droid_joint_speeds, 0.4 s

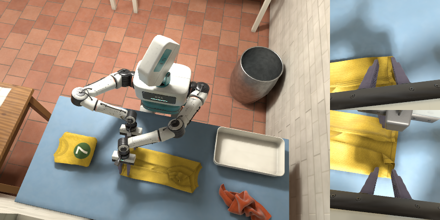R joints 119 37 -114 133 76 -72 98, 417 -128 21, 44 0 -90, 0 -100 0, 38. L joints 103 -16 -107 54 -92 72 73, 579 -129 20, 42 0 -91, 1 -100 0, 38. Torso joints 207. Base. Camera 785 152 1536, -40 -7 -91, -19 98 1

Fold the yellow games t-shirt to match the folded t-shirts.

[-0.02, -0.06, 0.01, -0.01, -0.03, -0.01, 0.06, 0.80, 0.01, 0.06, 0.01, 0.07, 0.00, -0.01, 0.01, 0.83, 0.000, 0.000, 0.000, 0.000]
